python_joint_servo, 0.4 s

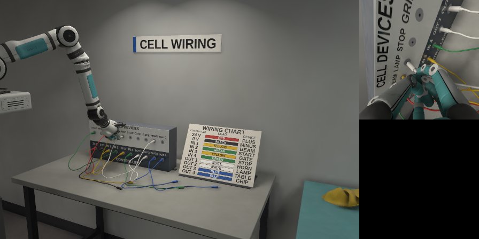R joints 25 60 106 -33 -33 -133, 655 -190 179, 71 0 -71, -57 59 -57, 15, tips 0 28 98, 6 -3 142, -7 -11 122, -4 4 142, -26 -8 109. Torso joints 953. Base. Camera -724 -1244 643, 89 42 -20, 43 -90 1
arm.servo_j([0.428, 1.051, 1.855, -0.568, -0.577, -2.327])
arm.gripper.move(0.015)
arm.move_thumb(0.000, 0.028, 0.098)
arm.move_index(0.006, -0.003, 0.142)
arm.move_middle(-0.007, -0.011, 0.122)
arm.move_ring(-0.004, 0.004, 0.142)
arm.move_little(-0.026, -0.008, 0.109)
torso.move(0.953)
base.move(0.000, 0.000, 0.000)

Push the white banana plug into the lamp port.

arm.servo_j([0.416, 1.059, 1.818, -0.574, -0.555, -2.305])
arm.gripper.move(0.017)
arm.move_thumb(0.000, 0.028, 0.100)
arm.move_index(-0.003, 0.000, 0.137)
arm.move_middle(-0.009, -0.013, 0.118)
arm.move_ring(0.003, -0.005, 0.134)
arm.move_little(-0.026, -0.008, 0.108)
